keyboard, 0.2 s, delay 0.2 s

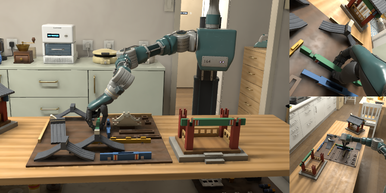R -179 448 1226, 1 100 -1, -99 1 -10, 12, tips 15 33 125, 24 60 125, 6 60 125, -10 41 65, -21 39 59. Base. Camera 480, 1 25 97, 100 -3 0

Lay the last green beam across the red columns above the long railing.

> d1 r21 q1 x12 ring 0 0 -3 little 0 1 -1
